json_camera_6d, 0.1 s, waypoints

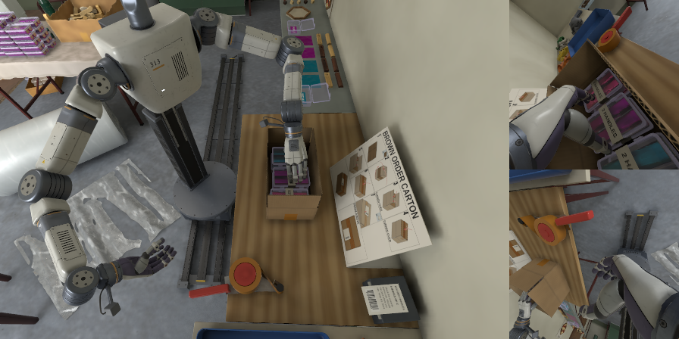R -272 242 756, 68 -61 40, 12 64 76, 70, tips 15 4 124, 21 89 125, 4 89 125, -12 90 122, -27 89 109. L 143 -4 942, 17 56 81, 4 -83 56, 95, tips 15 9 124, 21 -100 126, 4 -103 126, -13 -103 122, -28 -103 103. Base. Camera 1719, -5 -56 -82
{"right": {"position": [-0.272, 0.242, 0.756], "rotation": [0.721, 0.470, -0.509, 0.124, 0.636, 0.762], "gripper": 0.070, "thumb": [0.015, 0.004, 0.124], "index": [0.021, 0.089, 0.125], "middle": [0.004, 0.089, 0.125], "ring": [-0.012, 0.090, 0.122], "little": [-0.027, 0.089, 0.109]}, "left": {"position": [0.143, -0.004, 0.942], "rotation": [-0.985, 0.066, 0.160, 0.035, -0.827, 0.560], "gripper": 0.095, "thumb": [0.015, 0.009, 0.124], "index": [0.021, -0.100, 0.126], "middle": [0.004, -0.103, 0.126], "ring": [-0.013, -0.103, 0.122], "little": [-0.028, -0.103, 0.103]}, "base": [0.000, 0.000, 0.000]}

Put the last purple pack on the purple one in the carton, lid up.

{"right": {"position": [-0.272, 0.242, 0.755], "rotation": [0.721, 0.470, -0.510, 0.124, 0.636, 0.762], "gripper": 0.069, "thumb": [0.015, 0.004, 0.124], "index": [0.021, 0.089, 0.125], "middle": [0.004, 0.089, 0.125], "ring": [-0.012, 0.090, 0.122], "little": [-0.028, 0.092, 0.108]}, "left": {"position": [0.151, -0.016, 0.925], "rotation": [-0.985, 0.073, 0.154, 0.026, -0.829, 0.559], "gripper": 0.095, "thumb": [0.015, 0.008, 0.124], "index": [0.021, -0.103, 0.125], "middle": [0.004, -0.103, 0.126], "ring": [-0.013, -0.103, 0.122], "little": [-0.028, -0.103, 0.103]}, "base": [0.000, 0.000, 0.000]}
